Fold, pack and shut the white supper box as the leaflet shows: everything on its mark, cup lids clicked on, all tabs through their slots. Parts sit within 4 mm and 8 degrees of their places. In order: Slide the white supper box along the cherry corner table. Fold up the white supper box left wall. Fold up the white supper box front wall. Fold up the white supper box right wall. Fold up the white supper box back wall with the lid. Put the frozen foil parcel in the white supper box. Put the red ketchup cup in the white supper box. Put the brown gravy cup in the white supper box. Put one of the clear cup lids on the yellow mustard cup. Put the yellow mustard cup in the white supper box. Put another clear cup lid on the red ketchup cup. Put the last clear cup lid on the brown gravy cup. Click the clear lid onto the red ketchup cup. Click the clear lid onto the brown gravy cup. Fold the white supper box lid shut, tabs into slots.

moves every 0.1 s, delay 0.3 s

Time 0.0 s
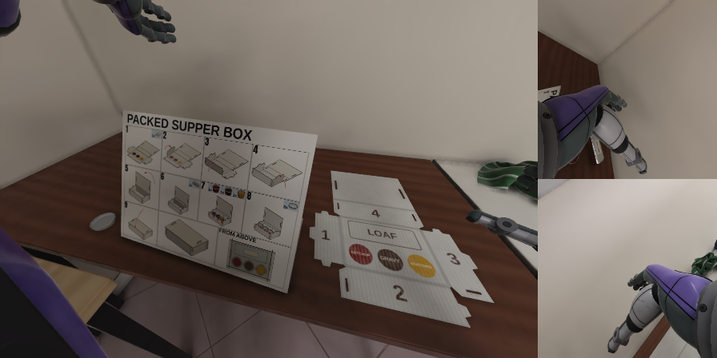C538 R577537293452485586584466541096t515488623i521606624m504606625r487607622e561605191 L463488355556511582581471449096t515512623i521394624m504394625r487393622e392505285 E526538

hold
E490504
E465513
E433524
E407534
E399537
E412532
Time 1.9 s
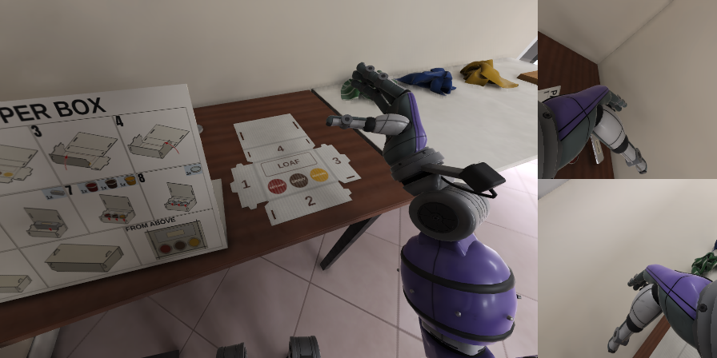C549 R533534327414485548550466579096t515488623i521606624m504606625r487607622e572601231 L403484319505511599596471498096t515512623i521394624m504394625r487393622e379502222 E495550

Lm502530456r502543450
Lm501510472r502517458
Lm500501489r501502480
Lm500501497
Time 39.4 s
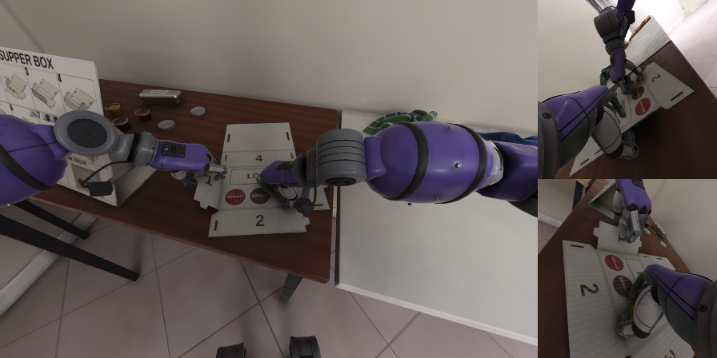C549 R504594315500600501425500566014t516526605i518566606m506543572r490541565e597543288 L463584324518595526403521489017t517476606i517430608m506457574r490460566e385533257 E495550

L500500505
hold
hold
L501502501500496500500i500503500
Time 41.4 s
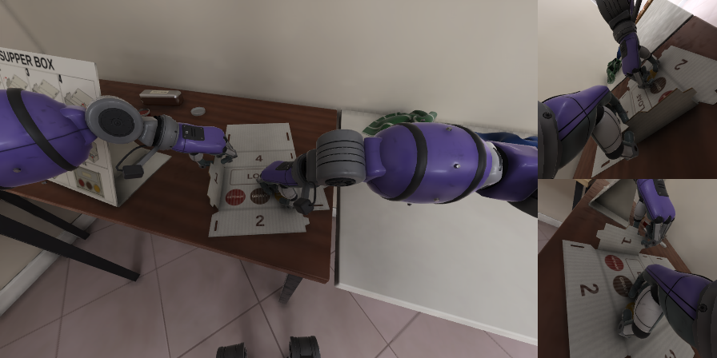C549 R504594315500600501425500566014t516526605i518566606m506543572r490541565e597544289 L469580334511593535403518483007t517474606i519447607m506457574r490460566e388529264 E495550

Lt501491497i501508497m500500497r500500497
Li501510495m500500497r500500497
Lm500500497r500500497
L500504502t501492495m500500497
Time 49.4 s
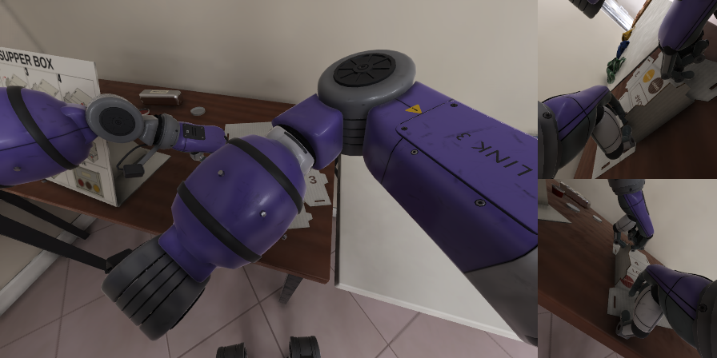C549 R478591297505598520520480596017t517524607i517570607m506543574r490540566e528527305 L470580334510593535403517483000t517465606i520452606m506455563r490456555e389529264 E495550

hold
hold
R501489498
R501482496498500501500e501486499
R501492492496500501500e503493501
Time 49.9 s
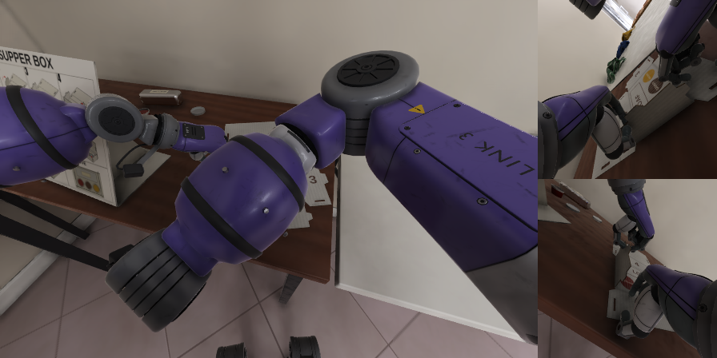C549 R478590297505598520520480596017t517524607i517570607m506543574r490540566e529527305 L470580334510593535403517483000t517465606i520452606m506455563r490456555e389529264 E495550

R501508490495500501500e501510500
R501515493496500501500e503517501
R501514498e502515500
R500511500e501511500
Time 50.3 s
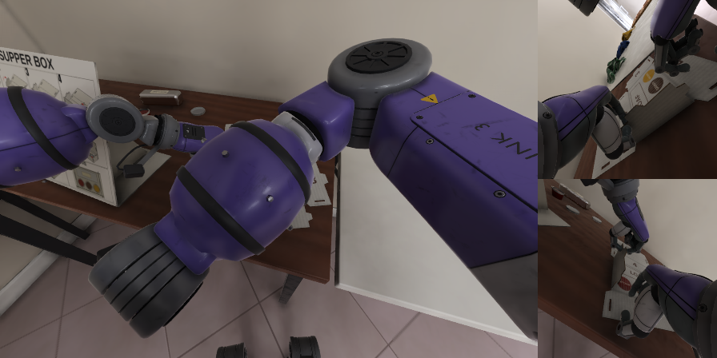C549 R479588294503599515521485597017t517524607i517570607m506543574r490540566e529526305 L470580334510593535403517483000t517465606i520452606m506455563r490456555e389529264 E495550

R500508501e501508500
R500504503e502506500
R500502506e505504501
R499501508e505504501
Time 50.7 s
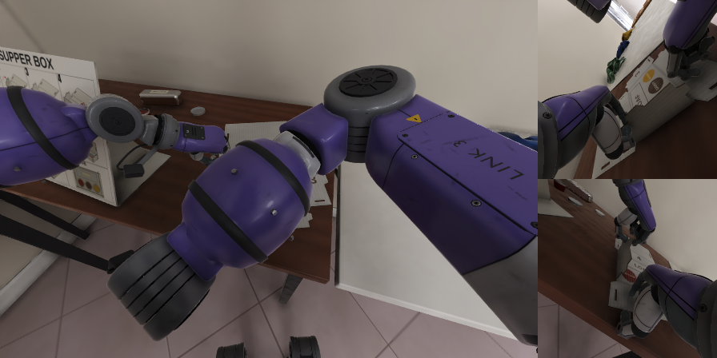C549 R479593293503599514521486597017t517524607i517570607m506543574r490540566e530531305 L470580334510593535403517483000t517465606i520452606m506455563r490456555e389529264 E495550

R499501508e505503501
Re502502500
hold
R500500504
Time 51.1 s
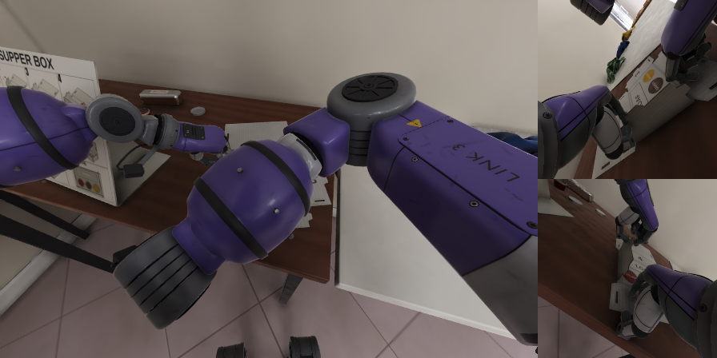C549 R478593295503599513520487597018t516523607i517570607m506543574r490540566e532533306 L469580334510593535403517483000t517465606i520452606m506455563r490456555e389529264 E495550

R500498504
R500497504t502502499
R500495504
R500494504
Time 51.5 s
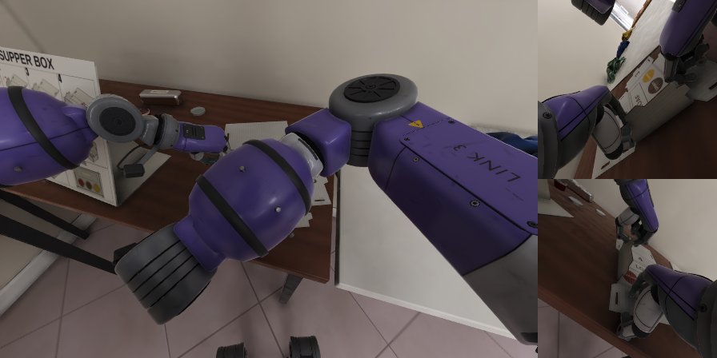C549 R478592296503599513520487597019t516523608i517570607m506543574r490540566e532533305 L470580334510593535403517483000t516465606i520452606m506455563r490456555e389529264 E495550

R500494504t502504497e500493500
R500495504e499490500
R499495504t503505497e498489500
R499495504t503505497e499491500
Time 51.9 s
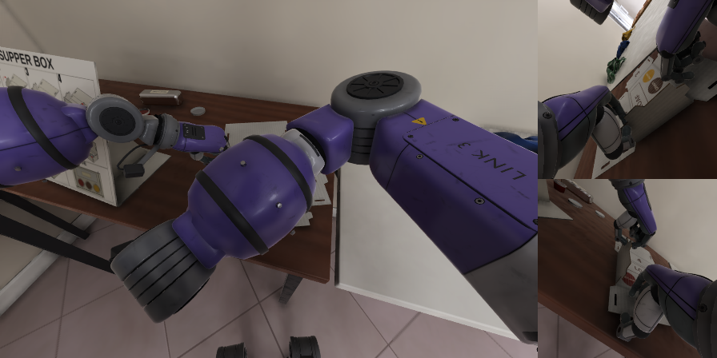C549 R478591296503599513520486597020t516522608i517570607m506543574r490540566e532531306 L469580334510593535403517483000t516465606i520452606m506455563r490456555e389529264 E495550

R499494505t503506497
R499494506e501491500
R500494506e499488499
R500494506t503506498e499487499
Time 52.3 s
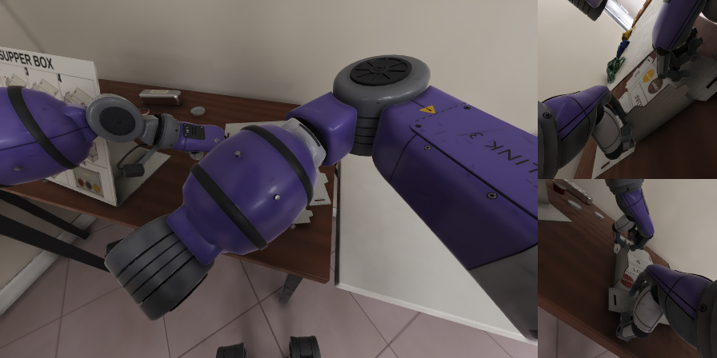C549 R478588296503599513520486597019t517523606i517570607m506543574r490540566e532528306 L469580334510593535403517483000t516465606i520452606m506455563r490456555e389529264 E495550

R500494506e501487500
R499494507e500486499
R499494508t502506499e499486498
R499495508e501487499
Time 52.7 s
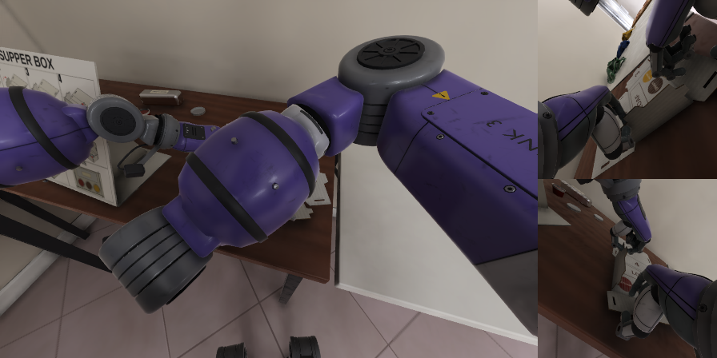C549 R478586297503599513520486597018t517524605i517570607m506543574r490540566e532522306 L470580334511593535403517483000t516465606i520452606m506455563r490456555e389529264 E495550

R500495508e502487499
R500496509t502506500e502487499 Lt504494498
R499496509e500488498
R499497509e501492499
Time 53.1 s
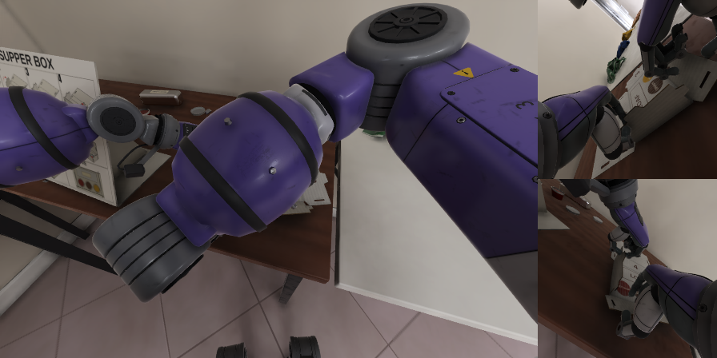C549 R478583299503599513520486597017t517524605i517570607m506543574r490540566e533516305 L469580334510593535403517483000t515465606i520452606m506455563r490456555e389529264 E495550

R500496508t502505501e502494499
R501491502501501499500e498489497
R501488494502501499500e496494498
R501499482504500499500t500498500e489516501 Le500501500
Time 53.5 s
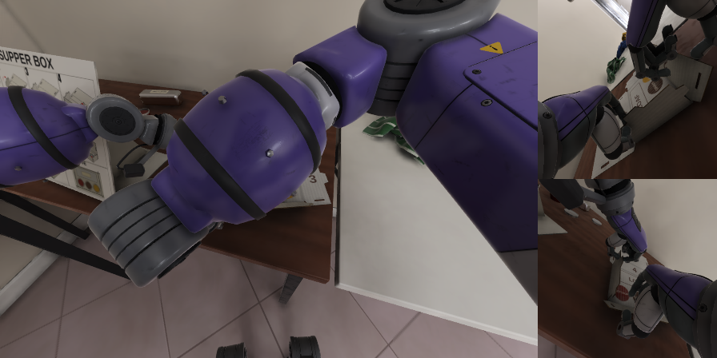C549 R478581302503599513520486597016t517526605i517570607m506543574r490540566e533512305 L470580334510593535403517483000t516465606i520452606m506455563r490456555e389529264 E495550

R502516475504500499500t499496500e481532500
R502526481503500499500e484530500
R501528492503500500500t499497500
R500522502e497519500
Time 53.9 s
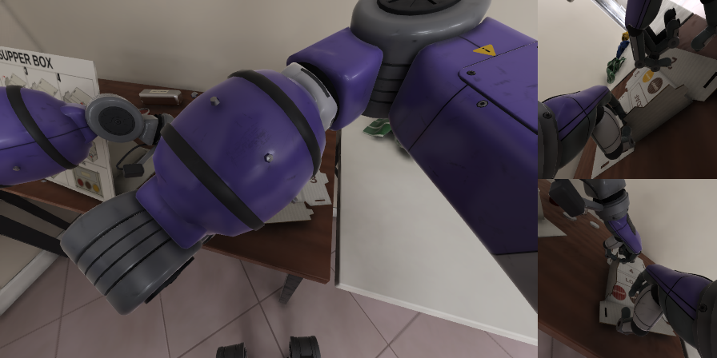C549 R478581295504598518521482596015t518527606i517570607m506543574r490540566e529517304 L470580334510593535403517483000t516465606i520452605m506455563r490456555e389528264 E495550

R499512509e504515501
R499506511e507509502
R499502509e507506502
R499500506e504503501
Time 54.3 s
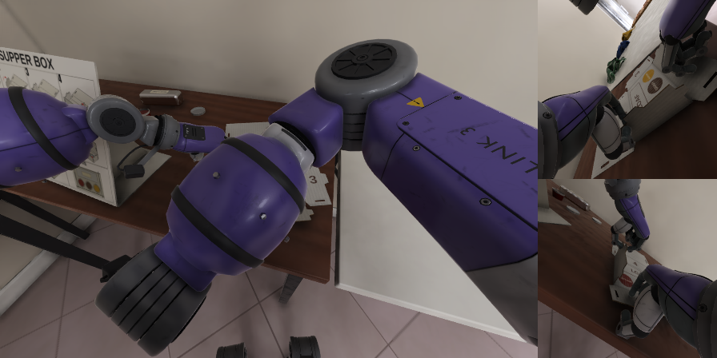C549 R479590295504598521521479596017t517524606i517570607m506543574r490540566e527526304 L470580334511593535403517483000t516465606i520452605m506455563r490456555e389529264 E495550

Re501501500
hold
hold
hold
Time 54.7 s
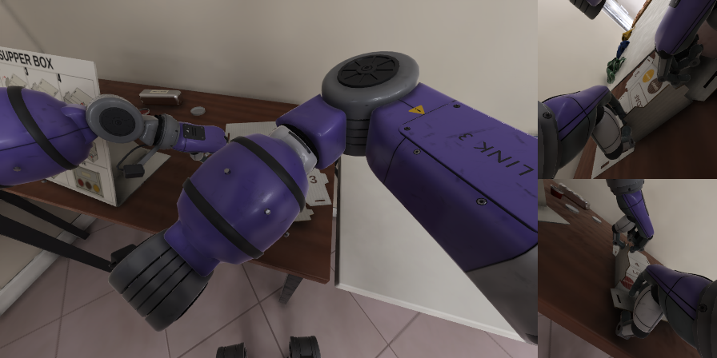C549 R478591298504598521521479596017t517524606i517570607m506543574r490540566e529527305 L470580334510593535403517483000t516465606i520452605m506455563r490456555e389528264 E495550

R501497504 L502504499t505493497
R501494508e508500502 L504504499
R500492509500497499500e511500503
R499492507500492499500e511489503
R498491506500490500500e508477501
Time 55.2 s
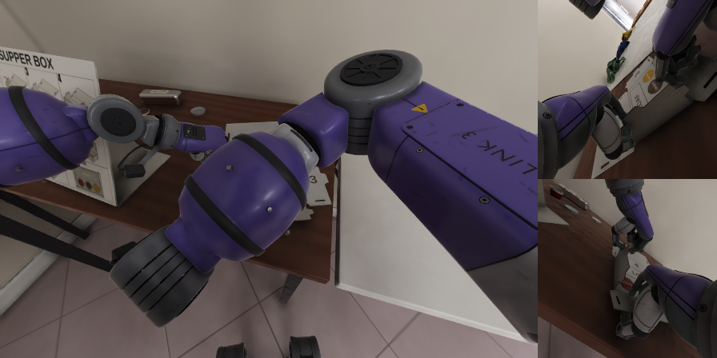C549 R478589299504598521520479596018t517524606i517570607m506543574r490540566e531527305 L470580334510593535403517483000t516466606i520452605m506455563r490456555e389528265 E495550

R498490506500490500500e510477501
R499491507500490500500t500501500e513483501
R499492508500489501500
R499492508499490501500
